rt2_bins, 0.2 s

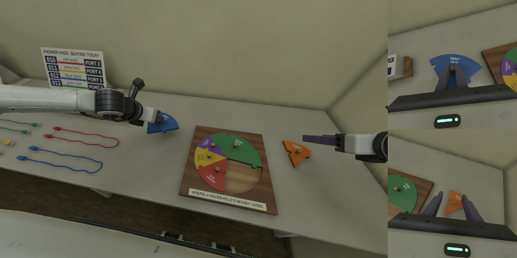R 503 -367 927, 67 12 -73, 18 -98 0, 60. L 535 243 893, 63 -9 -77, -14 -99 0, 17. Base. Head 10 48. Camera 148 14 1291, 66 12 -74, 18 -98 0

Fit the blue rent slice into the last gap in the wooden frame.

0 128 128 128 128 128 128 135 128 106 128 128 128 98 255 128 128 128 128 128
